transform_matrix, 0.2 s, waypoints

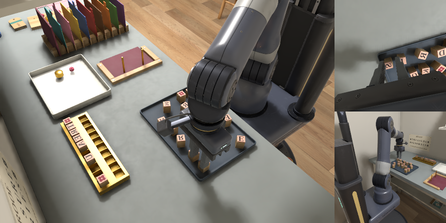R 440 177 850, 1 0 -100, 0 -100 0, 26. Base. Camera 706 424 1390, -39 -55 -74, -82 58 0
matrix: 1.000 -0.001 0.008 0.440 -0.001 -1.000 0.001 0.177 0.008 -0.001 -1.000 0.850; gripper: 0.026
base: 0.000 0.000 0.000

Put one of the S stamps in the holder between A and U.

matrix: 1.000 -0.002 0.000 0.430 -0.002 -1.000 0.001 0.185 0.000 -0.001 -1.000 0.850
